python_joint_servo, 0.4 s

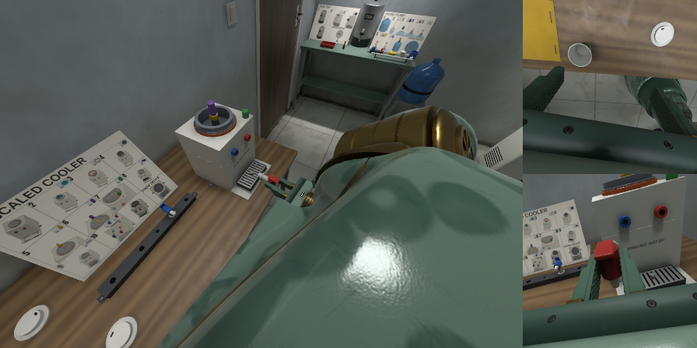R joints -41 68 -37 126 -73 -85 155, 254 -327 207, 100 3 -2, 3 -100 0, 25. L joints 40 100 -33 130 130 -104 67, 301 415 347, 1 0 -100, 0 -100 0, 110. Torso joints 403. Base. Camera 89 -59 671, 36 -47 -80, -79 -61 0
right.servo_j([-0.722, 1.195, -0.649, 2.200, -1.276, -1.481, 2.714])
right.gripper.move(0.025)
left.servo_j([0.691, 1.746, -0.581, 2.265, 2.276, -1.818, 1.162])
left.gripper.move(0.110)
torso.move(0.403)
base.move(0.000, 0.000, 0.000)

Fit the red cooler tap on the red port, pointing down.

right.servo_j([-0.759, 1.177, -0.634, 2.164, -1.287, -1.545, 2.769])
right.gripper.move(0.000)
